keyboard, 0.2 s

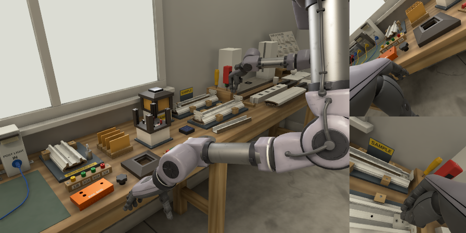R 318 402 1358, -4 100 -4, -41 1 91, 0, tips 15 39 125, 21 52 126, 5 55 126, -11 41 61, -27 38 56. L -84 519 573, 0 100 0, 85 0 -53, 96, tips 15 12 123, 26 -105 124, 5 -106 125, -16 -106 122, -40 -102 103. Base. Camera 1264, -1 37 93, 100 4 0

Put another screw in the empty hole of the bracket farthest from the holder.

R> a36 f5 s32 k3 q2 j3 index 0 2 0 ring 0 0 -1 little 0 1 -1
